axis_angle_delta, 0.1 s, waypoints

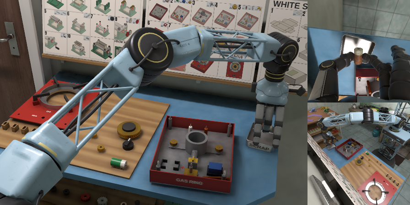R 871 -401 75, -3 0 -100, -99 -16 3, 19, tips 0 -24 175, 30 99 175, 0 19 177, -30 100 175. Camera -261 -446 857, 78 31 -55, 37 -93 0

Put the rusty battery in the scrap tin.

position: 0.5 0.1 -3.3; gripper: 0.4; thumb: 0.0 1.3 -0.4; index: 0.0 0.0 0.0; middle: 0.0 -1.9 -0.8; ring: 0.0 0.0 0.0
